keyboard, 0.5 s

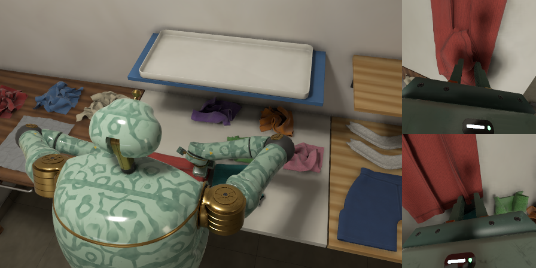R -31 1185 875, 10 93 37, 23 -38 90, 23. L -313 1175 869, 16 90 40, -36 43 -83, 26. Base. Camera 1217, -3 74 67, 100 4 0

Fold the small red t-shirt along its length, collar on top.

R> a6 r24 s26 k13 q7 j1 z11 L> d6 r24 s23 k14 q9 j3 z10
